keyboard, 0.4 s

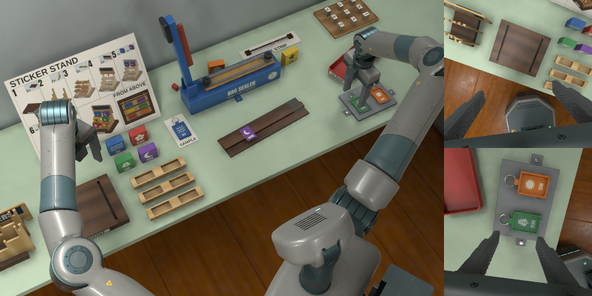R 421 1625 1285, 0 100 0, 49 0 -87, 69. L -380 1376 830, 0 100 0, 55 0 83, 128. Base. Camera 1692, -1 83 55, 100 1 0

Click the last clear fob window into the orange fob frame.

R> a85 r10 s2 q2
